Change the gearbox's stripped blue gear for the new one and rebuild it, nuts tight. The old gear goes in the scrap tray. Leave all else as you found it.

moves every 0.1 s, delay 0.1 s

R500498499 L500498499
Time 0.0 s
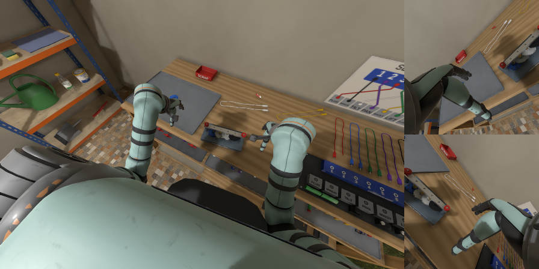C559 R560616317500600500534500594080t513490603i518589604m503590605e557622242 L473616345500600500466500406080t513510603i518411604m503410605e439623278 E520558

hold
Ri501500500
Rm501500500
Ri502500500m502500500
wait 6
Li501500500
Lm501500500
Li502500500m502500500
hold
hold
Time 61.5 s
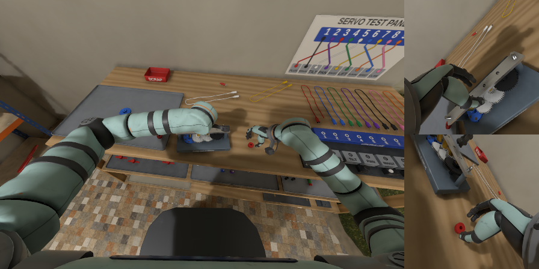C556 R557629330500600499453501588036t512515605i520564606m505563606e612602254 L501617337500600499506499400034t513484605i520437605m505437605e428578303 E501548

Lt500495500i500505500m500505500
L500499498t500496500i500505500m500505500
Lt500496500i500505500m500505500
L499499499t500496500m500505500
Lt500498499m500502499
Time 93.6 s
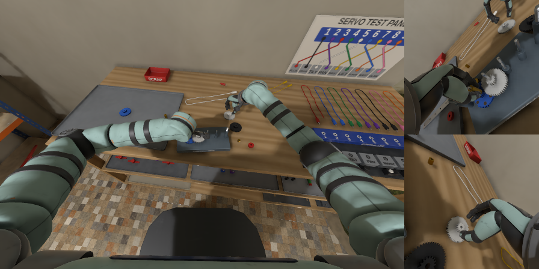C556 R537628376500600500453500588030t513518604i520561606m505561606e584590292 L487624336500600500506500400006t513471604i520453605m506451606e415581296 E501548

R494495494500501500500 L500483499e499489505
R488491488500503500500 L500477499
R480486479500506500500 L499473498
R472482471500509500500 L497471499
R468480467500510500500 L489475500500503500500
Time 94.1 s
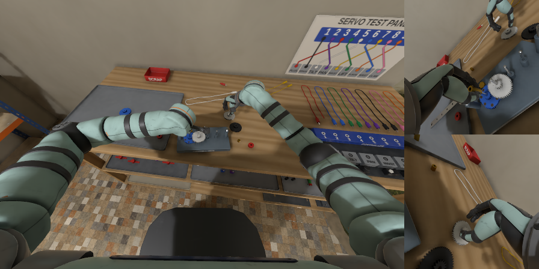C556 R530624370500600500459500591030t513518604i520561606m505561606e584592290 L486613336500600500506500400006t513472604i520453605m505452606e414574299 E501548

R466479465500510500500 L477481501500505500500t500492498
R464480464500511500500 L464488502500508500500
R464482465499511500500 L455496504500511500500
R463485464499511500500 L452504504500511500500
R463488464499511499500 L453512504499511500500t501491497i499505499m500506497
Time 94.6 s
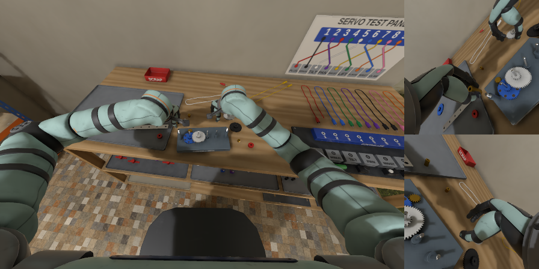C556 R512614351499600501479499598030t513518604i520561606m505561606e574597290 L469607337500600500491500400006t513471604i520453605m505452606e394570288 E501548

R467492466499510499500 L456519503500511500500t501490497
R472495472500508500500e471506498 L458525503500510500500
R482499481500505500500e484500501 L459528503500510500500t500490497
R492501490499503500500e494497503 L461528503500509500500
R497501495e499498502 L466527503500508500500
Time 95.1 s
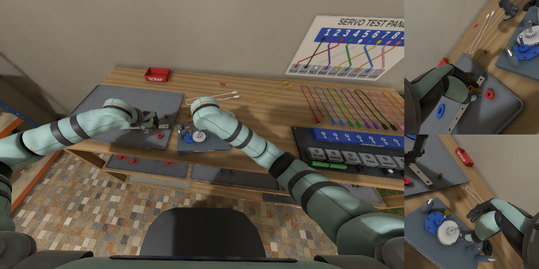C555 R498612337500600500494500600030t513518604i520561606m505561606e563600290 L445620340500600499471499404006t513471604i520453606m505452605e379570270 E501548

R500500498500500500500 L473525502501507500500
L484521501501504500500
L493516500500502500500
L498509499t500492498i500503499m500505498
R501498499 L501503499t500493498m500504498
